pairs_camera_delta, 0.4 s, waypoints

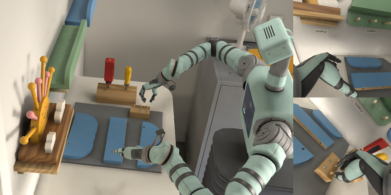R 6 11 1881, -11 81 57, -99 -13 -1, 16, tips 13 25 105, 20 54 105, 5 53 105. L -72 197 1507, -24 8 97, 97 -5 25, 61, tips 13 11 103, 13 -89 104, 5 -36 62. Base. Camera 1174, 11 -81 -57

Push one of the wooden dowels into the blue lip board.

R: position x=-4 y=+27 z=+19 grip=+1 thumb thumb_x=+0 thumb_y=+0 thumb_z=+0 index index_x=+0 index_y=+0 index_z=+0 middle middle_x=+0 middle_y=+0 middle_z=+0 | L: position x=+0 y=+0 z=+0 thumb thumb_x=-1 thumb_y=+0 thumb_z=+0 index index_x=+0 index_y=-1 index_z=+0 middle middle_x=+0 middle_y=+0 middle_z=+0 | base forward=+0 left=+0 turn_left=+0.0
